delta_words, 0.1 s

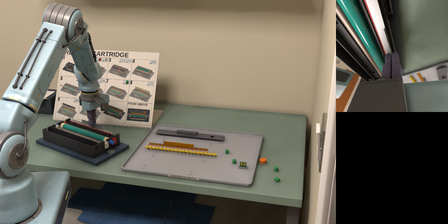R -289 672 1592, -1 100 1, 60 0 80, 1. Base. Camera 1529, -1 37 93, 100 2 0

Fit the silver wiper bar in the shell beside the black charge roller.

R down 4 close 1 B500500500
